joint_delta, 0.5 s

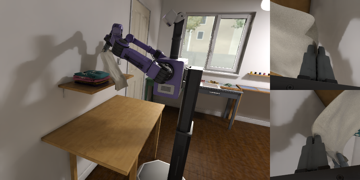R joints 107 45 100 85 87 71 125, 635 -120 574, 53 60 -60, -85 35 -39, 2. L joints 115 13 99 68 -67 -108 0, 630 19 582, 60 -6 -80, 80 2 60, 7. Torso joints 835. Base. Camera -125 1087 638, 37 -88 -29, -91 -41 7

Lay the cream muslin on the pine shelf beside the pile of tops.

R481426493374501471449498 L473451507383410573401497 B500500500
